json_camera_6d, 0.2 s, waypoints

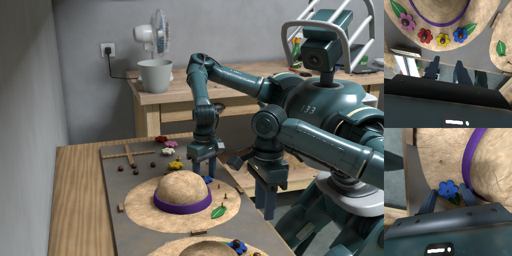R 40 156 1348, 2 94 34, -72 25 -65, 56. L 163 182 957, 1 94 35, -25 -33 91, 40. Base. Camera 639, -2 -94 -34
{"right": {"position": [0.040, 0.156, 1.348], "rotation": [0.695, 0.236, -0.679, -0.719, 0.249, -0.649], "gripper": 0.056}, "left": {"position": [0.163, 0.182, 0.957], "rotation": [-0.968, 0.095, -0.231, -0.250, -0.335, 0.909], "gripper": 0.040}, "base": [0.000, 0.000, 0.000]}

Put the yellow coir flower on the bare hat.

{"right": {"position": [0.037, 0.138, 1.343], "rotation": [0.676, 0.242, -0.696, -0.737, 0.242, -0.631], "gripper": 0.056}, "left": {"position": [0.163, 0.182, 0.957], "rotation": [-0.968, 0.095, -0.231, -0.250, -0.335, 0.909], "gripper": 0.040}, "base": [0.000, 0.000, 0.000]}
